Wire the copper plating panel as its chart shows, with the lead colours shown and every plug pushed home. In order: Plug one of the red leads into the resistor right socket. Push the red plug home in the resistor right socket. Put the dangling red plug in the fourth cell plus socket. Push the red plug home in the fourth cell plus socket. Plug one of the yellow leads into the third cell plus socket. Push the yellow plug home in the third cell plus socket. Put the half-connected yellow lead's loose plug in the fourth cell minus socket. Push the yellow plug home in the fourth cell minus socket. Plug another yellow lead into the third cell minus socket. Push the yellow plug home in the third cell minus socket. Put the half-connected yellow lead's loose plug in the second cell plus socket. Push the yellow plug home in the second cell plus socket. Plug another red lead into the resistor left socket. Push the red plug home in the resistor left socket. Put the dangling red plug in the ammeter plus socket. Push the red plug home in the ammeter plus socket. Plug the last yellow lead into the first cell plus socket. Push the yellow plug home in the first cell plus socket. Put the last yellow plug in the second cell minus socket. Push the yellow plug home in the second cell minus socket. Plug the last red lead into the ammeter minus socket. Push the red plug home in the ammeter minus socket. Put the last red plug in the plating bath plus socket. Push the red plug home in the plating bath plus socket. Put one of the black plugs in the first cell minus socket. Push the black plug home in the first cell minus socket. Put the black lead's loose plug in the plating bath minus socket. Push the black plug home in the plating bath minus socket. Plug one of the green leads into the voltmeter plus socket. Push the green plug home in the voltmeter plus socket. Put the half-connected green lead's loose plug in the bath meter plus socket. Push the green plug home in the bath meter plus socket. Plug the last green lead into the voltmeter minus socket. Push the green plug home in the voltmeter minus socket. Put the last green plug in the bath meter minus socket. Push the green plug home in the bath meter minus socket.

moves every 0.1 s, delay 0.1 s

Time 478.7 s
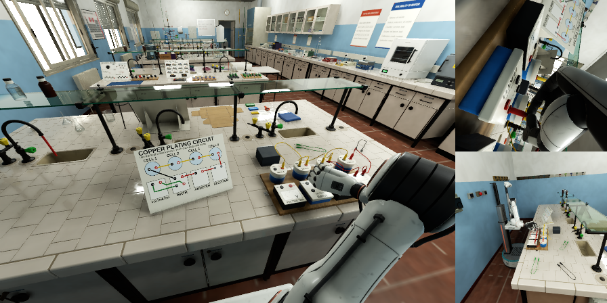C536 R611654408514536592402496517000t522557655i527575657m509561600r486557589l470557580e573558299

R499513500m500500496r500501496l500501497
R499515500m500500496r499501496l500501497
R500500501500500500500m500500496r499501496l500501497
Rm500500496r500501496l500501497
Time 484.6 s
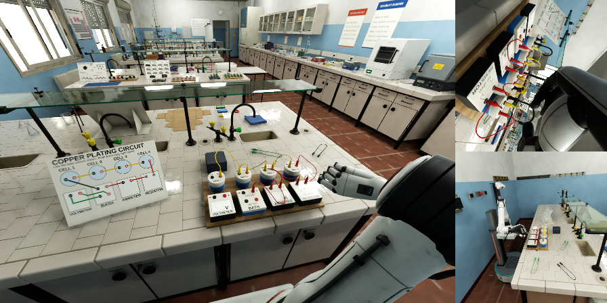C536 R607631383501536593400497503017t524539655i524594657m508561605r486557594l470555584e563548284

B500428500
B500428500
B500429500
B500430499
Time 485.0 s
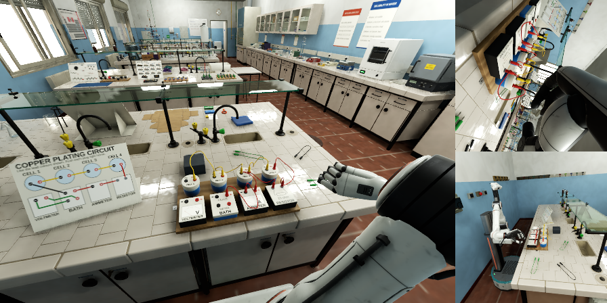C536 R607631384501536593400497503017t524539655i524594657m508561605r486557594l470555584e567548285

B500433499
B500436500
B500440500
B500443500
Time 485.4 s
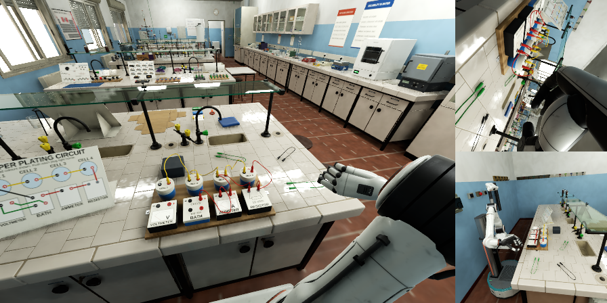C536 R607631384501536593400497502017t524539655i524594657m508561605r486557594l470555584e566548284

B500447500
B500450499
B501455499
B501460500
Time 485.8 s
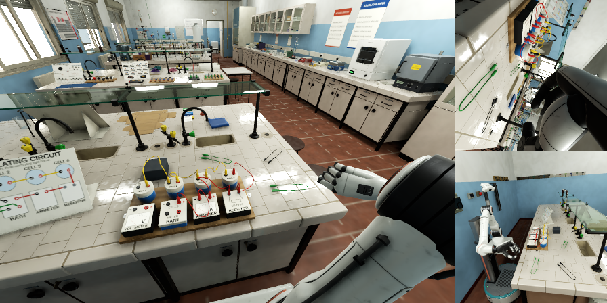C536 R607631384501536593400497503017t524539655i524594657m508561605r486557594l470555584e565548284

B500465500
B500471500
B500477500
B500483500
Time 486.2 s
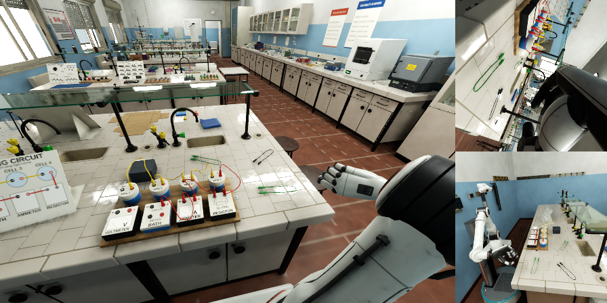C536 R607631383501536593400497502017t524539655i524594657m508561605r486557594l470555584e562548284

B500489500
B500495500
hold
hold
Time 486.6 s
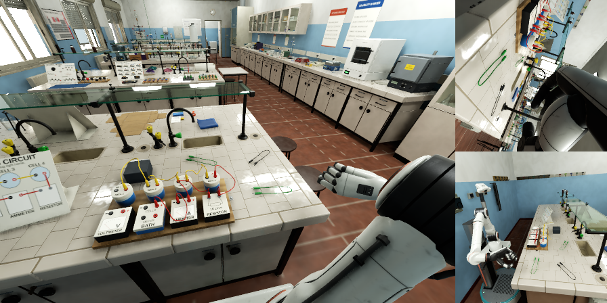C536 R607631383501536593400497502017t524539655i524594657m508561605r486557594l470555584e562548284

hold
hold
R496502504502497494500
R492505510505494488500
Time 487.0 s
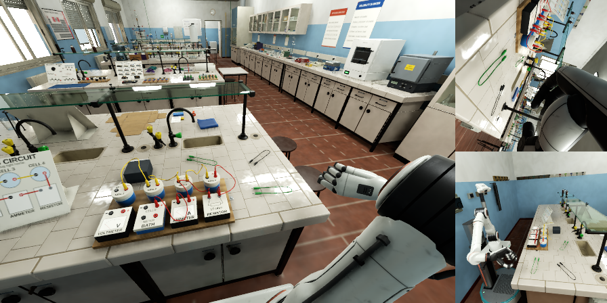C536 R607632384501535593400498502017t524539655i524594657m508561605r486557594l470555584e563548284

R488508515507491484500
R487510517509489481500
R485511520511487477500
R484511521512486475500
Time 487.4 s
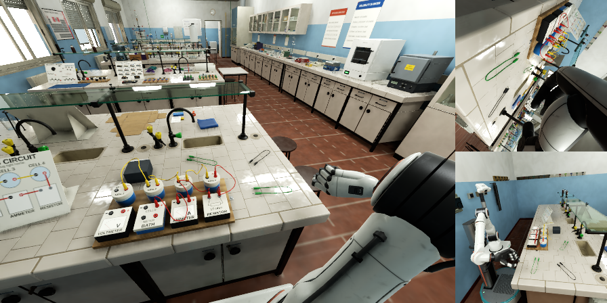C536 R602635391495524597404525489017t524539655i524594657m508561605r486557594l470555584e563549288

R484511522512485475500
R485512522512484476500
R485511523513483476500
R485511523513483476500
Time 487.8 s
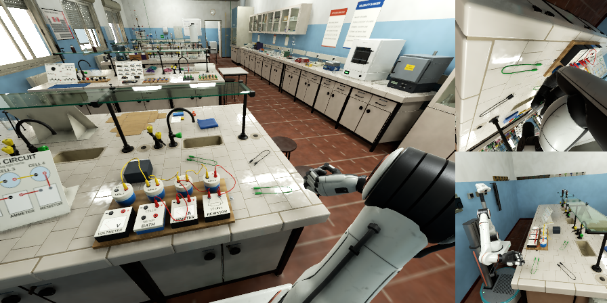C536 R594640401477509597425561476017t524539655i524594657m508561605r486557594l470555584e564551294

R485511524513483477500
R485511524513482477500
R486510524514482477500
R485509524514482478500
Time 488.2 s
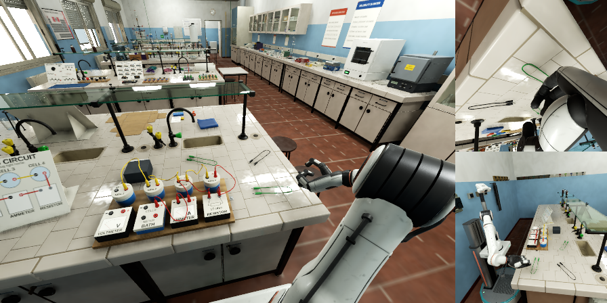C536 R586645411452501588459588476017t524539655i524594657m508561605r486557594l470555584e565555301

R485509525514481478500
R485509525514481478500
R486509525514481479500
R485508525515481479500
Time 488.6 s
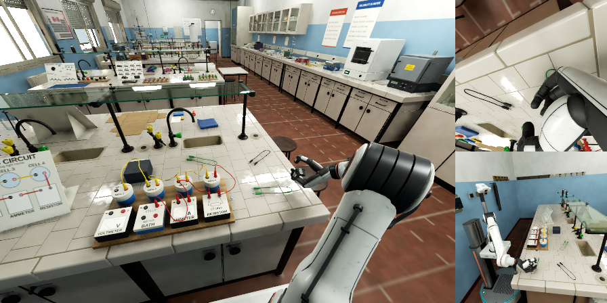C536 R578649421428503569496600491017t524539655i524594657m508561605r486557594l470555584e566559309

R484507526515480479500
R484506526515480480500
R484507526515480480500
R483507526515480480500
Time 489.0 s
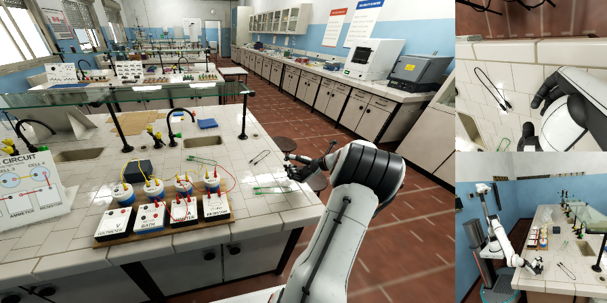C536 R570654433410517541528594522017t524539655i524594657m508561605r486557594l470555584e565565318

R483506526515479480500
R483505526515479480500
R482505526515479481500
R481505526515479481500
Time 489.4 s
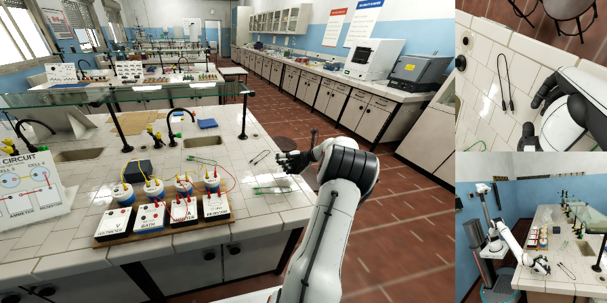C536 R562659443408537515539574554017t524539655i524594657m508561605r486557594l470555584e563572327

R480506525515479481500
R480505524515478481500
R480505525515478481500
R480505525515478481500
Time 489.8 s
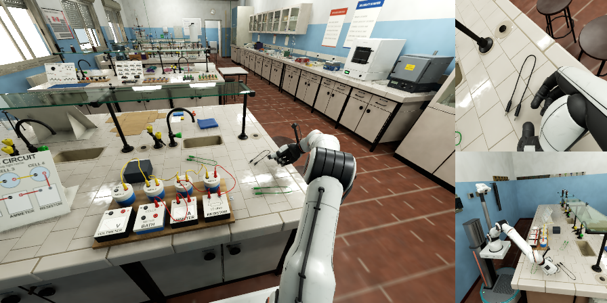C536 R555663452419558497534552578017t524539655i524594657m508561605r486557594l470555584e559579335

R478506524516478481500
R478506524516478481500
R479505522515479482500
R480505520513480483500
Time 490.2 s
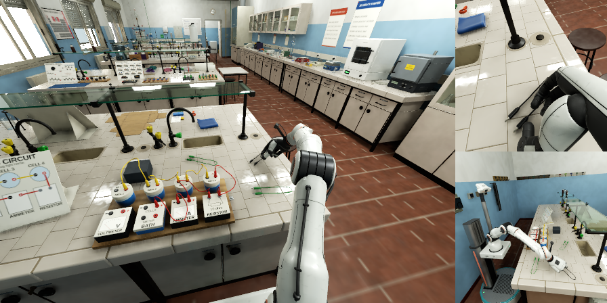C536 R546668463445583487510522597017t524539655i524594657m508561605r486557594l470555584e553586341

R484504517511483486500
R486503514510486489500
R490502510508490492500
R492501507506492493500
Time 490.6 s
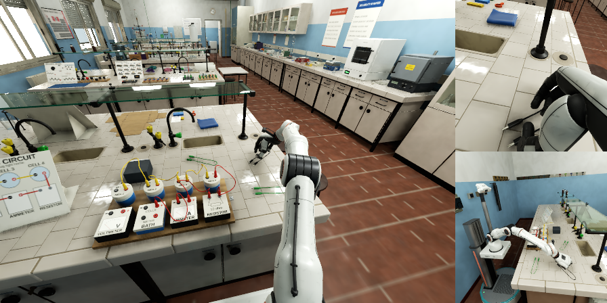C536 R541671470464593489490507599017t524539655i524594657m508561605r486557594l470555584e549591345

R496501503
hold
R500499499501500500500
R500498499501500500500
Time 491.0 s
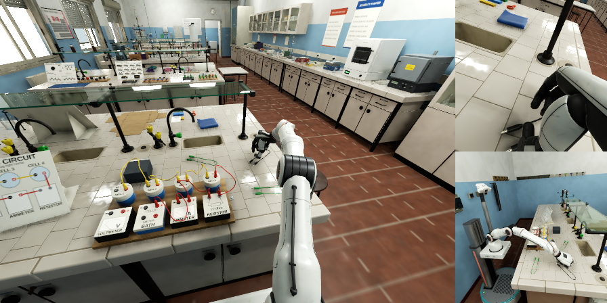C536 R540671471468594490486505599017t524539655i524594657m508561605r486557594l470555584e548592345

hold
hold
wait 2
R500499498
hold
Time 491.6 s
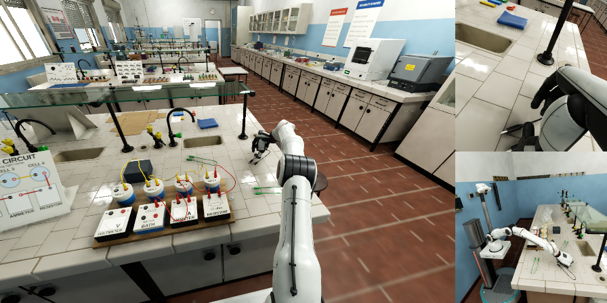C536 R540671471468594491486505599017t524539655i524594657m508561605r486557594l470555584e549591345

hold
hold
R495506494
R490515489500500501500
R489518488
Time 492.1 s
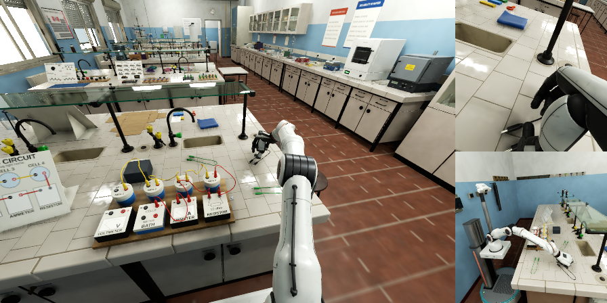C536 R539674469467594491486505599017t524539655i524594657m508561605r486557594l470555584e548589344

R491517490500501500500
R494513492
R496509493
hold
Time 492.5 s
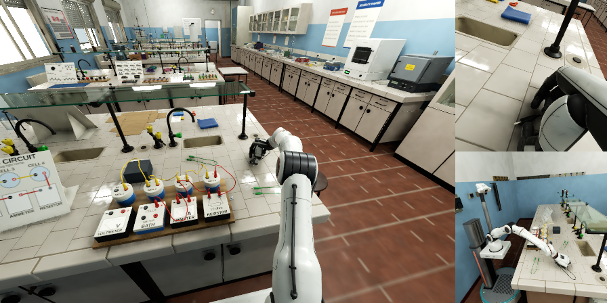C536 R535681466467594491487505599017t524539655i524594657m508561605r486557594l470555584e547586343

R499501498
hold
R500499499t500501500
hold
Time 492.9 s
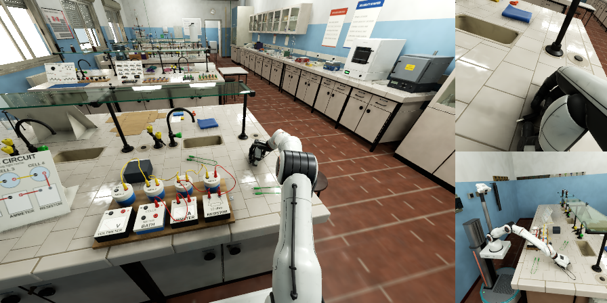C536 R535682465467594491487505599017t524539655i524594657m508561605r486557594l470555584e546586343

hold
hold
R500500499
R500502499
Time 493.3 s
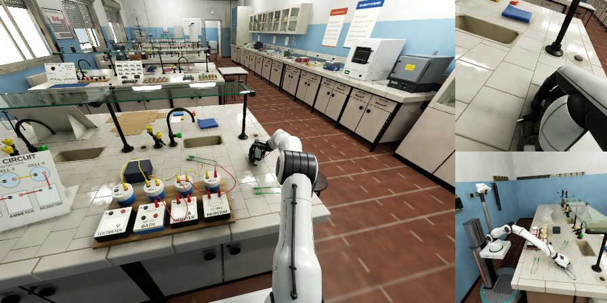C536 R535681465467594491487505599016t524540655i524594657m508561605r486557594l470555584e547586343

R500503499
R500503499t499499500
R500498499
R500498498
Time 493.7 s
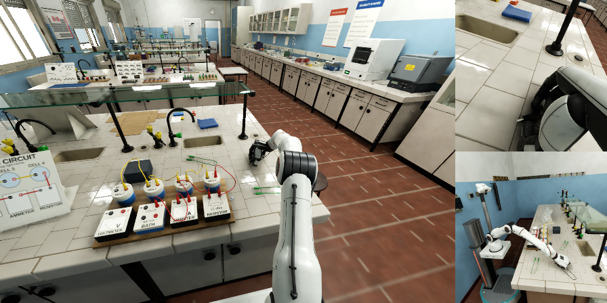C536 R535682466467594491487505599016t524540654i525593656m508561605r486557594l470555584e547586343

hold
hold
hold
hold
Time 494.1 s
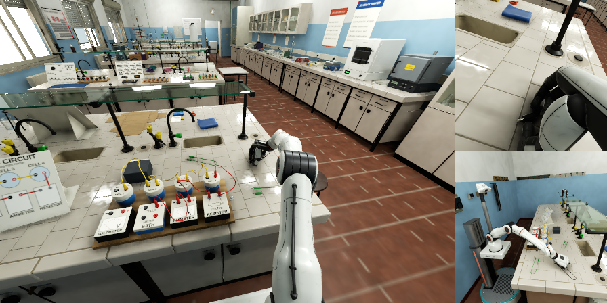C536 R535682465467594491487505599016t524539654i525593657m508561605r486557594l470555584e547586343

Rt500505500i500495500
hold
Ri500495500
Rt500502500i500495500
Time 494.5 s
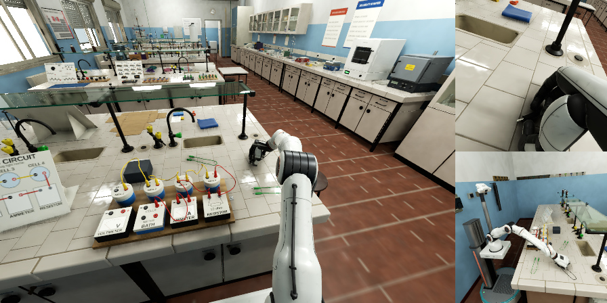C536 R535682465467594491487505599010t524544655i525589657m508561605r486557594l470555584e547586343

Ri501494500
Rt500502500i501494500
Rt500503500i501494499m500501501
Rt500504500i500494499
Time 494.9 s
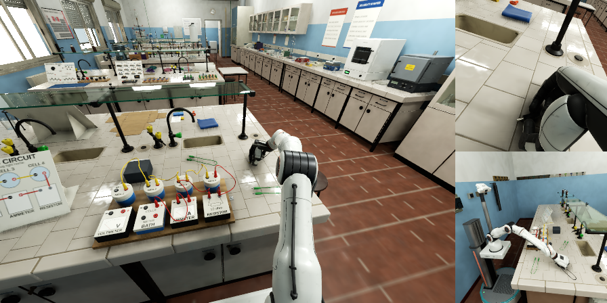C536 R535682465467594491487505599005t524546655i526583657m508561605r486557594l470555584e547586343

R500500499t500504500i500494500
Rt500504500i500495500
R499500499t500500499i500499499
R499501499t501503498i501497497m500500498r500500498l500500499
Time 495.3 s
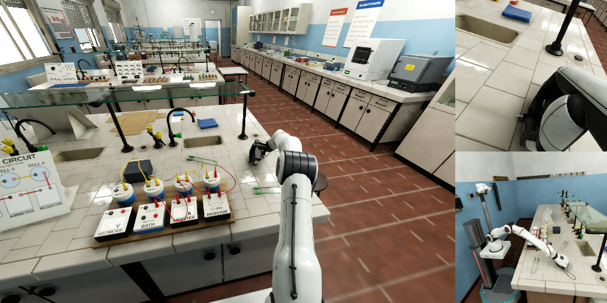C536 R535682465467594491487505599000t524549655i526579657m509562605r486557594l470555584e547586343

Rt501506497i501494496m500499495r500500496l501500496
Rt501508497i501493497m500500495r500500496l501501496
Rm500500495r500500496l501501496
R500500499t500508497i501493498m500500495r500500496l501501496
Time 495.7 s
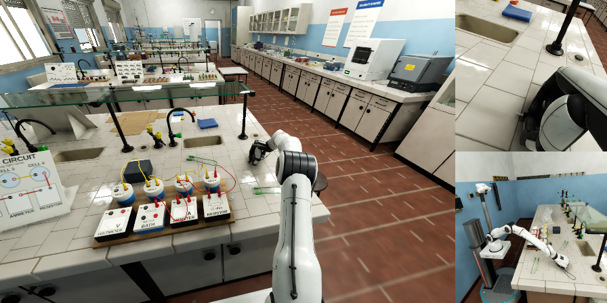C536 R535682465467594491487505599000t525550654i526577655m509562599r486557589l470556579e546587343

Rt500509496i501493497m500500496r500501496
Ri501493497m500500496r500501496l500501497
Rm500500496r500501496l500501497
Rm500500496r500501496l500501497
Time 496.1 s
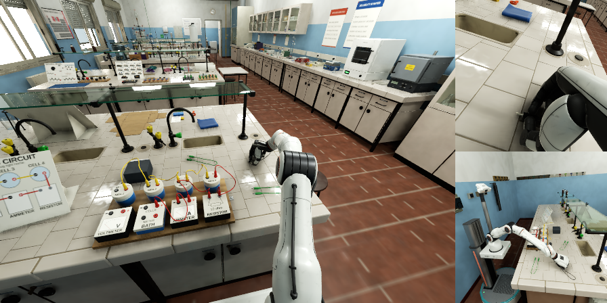C536 R535682465467594491487505599000t525551654i526577656m509562594r486558584l470558576e547587343

Rm500501496r500501496l500501497
hold
Rm500502498r499502498l500501499
hold
hold
